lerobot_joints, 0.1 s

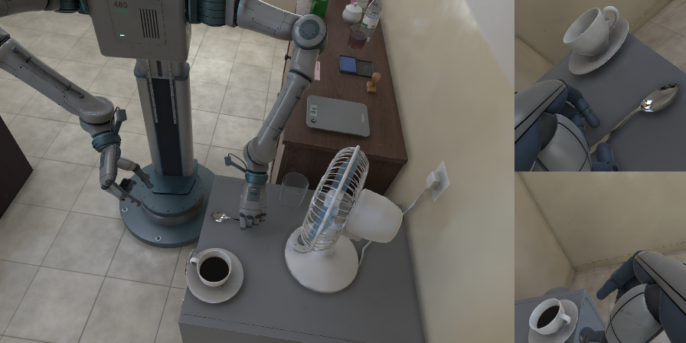R joints 110 26 48 112 -1 49 -9, 573 61 194, 27 78 -57, 93 -37 -6, 20, tips 14 21 122, 15 75 123, 6 36 87, -9 32 78, -18 32 70. L joints 101 68 40 102 29 26 -117, 529 325 9, 1 0 -100, -99 10 -1, 7, tips 18 -29 104, 18 -66 105, 6 -36 86, -9 -31 79, -18 -32 70. Torso joints 777. Camera 1077 251 922, -63 10 -77, 3 99 11
{"right_j1.pos": 110.2, "right_j2.pos": 26.4, "right_j3.pos": 47.9, "right_j4.pos": 112.2, "right_j5.pos": -1.2, "right_j6.pos": 48.6, "right_j7.pos": -9.1, "right_grip.pos": 21, "right_thumb_x.pos": 14.5, "right_thumb_y.pos": 20.5, "right_thumb_z.pos": 122.3, "right_index_x.pos": 15.2, "right_index_y.pos": 74.8, "right_index_z.pos": 122.9, "right_middle_x.pos": 6.3, "right_middle_y.pos": 36.2, "right_middle_z.pos": 86.8, "right_ring_x.pos": -8.8, "right_ring_y.pos": 31.5, "right_ring_z.pos": 78.5, "right_little_x.pos": -18.1, "right_little_y.pos": 31.9, "right_little_z.pos": 70.1, "left_j1.pos": 100.5, "left_j2.pos": 68.3, "left_j3.pos": 39.5, "left_j4.pos": 102.2, "left_j5.pos": 29.0, "left_j6.pos": 26.1, "left_j7.pos": -116.9, "left_grip.pos": 8, "left_thumb_x.pos": 17.7, "left_thumb_y.pos": -29.0, "left_thumb_z.pos": 103.7, "left_index_x.pos": 17.7, "left_index_y.pos": -66.2, "left_index_z.pos": 105.4, "left_middle_x.pos": 6.3, "left_middle_y.pos": -36.1, "left_middle_z.pos": 86.4, "left_ring_x.pos": -8.5, "left_ring_y.pos": -31.1, "left_ring_z.pos": 78.5, "left_little_x.pos": -18.2, "left_little_y.pos": -32.4, "left_little_z.pos": 70.4, "t1.pos": 777.4}

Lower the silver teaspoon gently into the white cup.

{"right_j1.pos": 110.1, "right_j2.pos": 26.4, "right_j3.pos": 47.9, "right_j4.pos": 112.1, "right_j5.pos": -1.3, "right_j6.pos": 48.6, "right_j7.pos": -9.1, "right_grip.pos": 21, "right_thumb_x.pos": 14.6, "right_thumb_y.pos": 20.3, "right_thumb_z.pos": 122.3, "right_index_x.pos": 15.1, "right_index_y.pos": 75.5, "right_index_z.pos": 122.9, "right_middle_x.pos": 6.3, "right_middle_y.pos": 36.0, "right_middle_z.pos": 85.9, "right_ring_x.pos": -8.8, "right_ring_y.pos": 31.4, "right_ring_z.pos": 78.0, "right_little_x.pos": -17.9, "right_little_y.pos": 32.1, "right_little_z.pos": 70.5, "left_j1.pos": 97.8, "left_j2.pos": 67.5, "left_j3.pos": 40.9, "left_j4.pos": 100.8, "left_j5.pos": 26.4, "left_j6.pos": 25.2, "left_j7.pos": -114.1, "left_grip.pos": 8, "left_thumb_x.pos": 17.7, "left_thumb_y.pos": -29.5, "left_thumb_z.pos": 103.9, "left_index_x.pos": 17.4, "left_index_y.pos": -66.4, "left_index_z.pos": 105.5, "left_middle_x.pos": 6.2, "left_middle_y.pos": -36.1, "left_middle_z.pos": 85.6, "left_ring_x.pos": -8.6, "left_ring_y.pos": -31.0, "left_ring_z.pos": 78.3, "left_little_x.pos": -18.3, "left_little_y.pos": -32.8, "left_little_z.pos": 71.1, "t1.pos": 777.4}
